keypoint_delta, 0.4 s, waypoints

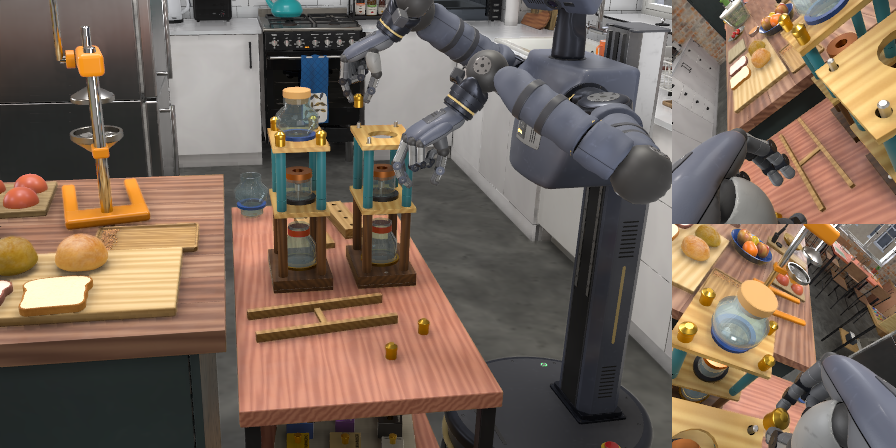R 48 335 1577, 0 100 1, -99 0 17, 7, tips 15 32 124, 16 63 125, 7 45 63, -10 43 56, -22 42 51. L 157 436 1350, 0 100 0, 98 0 18, 35, tips 15 -22 124, 24 -71 125, 6 -72 125, -10 -40 66, -21 -39 60. Base. Camera 699, 0 36 93, 100 0 0

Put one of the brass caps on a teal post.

R500511501494500500507500497t501510497i502490497m500500500r500499500l500500500 L500500500504500501495500500t500500500i500499500m500500500r500500500l500500500
